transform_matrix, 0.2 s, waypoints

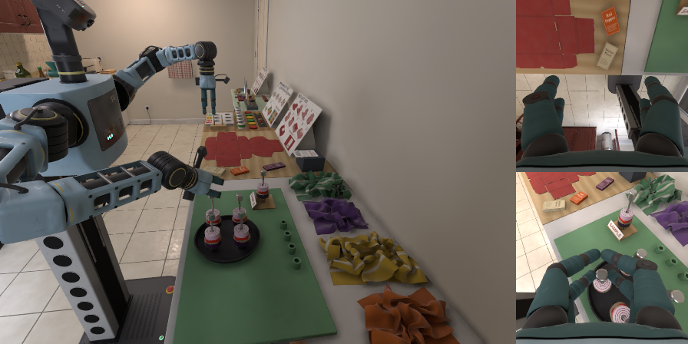R 416 -145 1043, 39 66 -64, 86 -51 -1, 0, tips 19 -9 128, 19 6 127, -19 15 130, -19 -16 130. L 402 304 1170, 0 0 -100, 0 -100 0, 112, tips 19 66 131, 19 -66 131, -19 -66 131, -19 66 131. Base. Camera 455 -787 1444, 13 87 -48, 99 -14 2
right matrix: 0.330 0.861 0.388 0.416 0.548 -0.509 0.664 -0.145 0.769 -0.006 -0.639 1.043; gripper: 0.000; thumb: 0.019 -0.009 0.128; index: 0.019 0.006 0.127; middle: -0.019 0.015 0.130; ring: -0.019 -0.016 0.130
left matrix: 1.000 0.001 -0.002 0.402 0.001 -1.000 -0.001 0.304 -0.002 0.001 -1.000 1.170; gripper: 0.112; thumb: 0.019 0.066 0.131; index: 0.019 -0.066 0.131; middle: -0.019 -0.066 0.131; ring: -0.019 0.066 0.131
base: 0.000 0.000 0.000

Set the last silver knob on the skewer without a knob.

right matrix: 0.325 0.860 0.393 0.416 0.555 -0.509 0.657 -0.145 0.766 0.005 -0.643 1.035; middle: -0.019 0.005 0.126; ring: -0.019 -0.006 0.126
left matrix: 1.000 0.001 -0.002 0.402 0.001 -1.000 -0.002 0.304 -0.002 0.002 -1.000 1.170
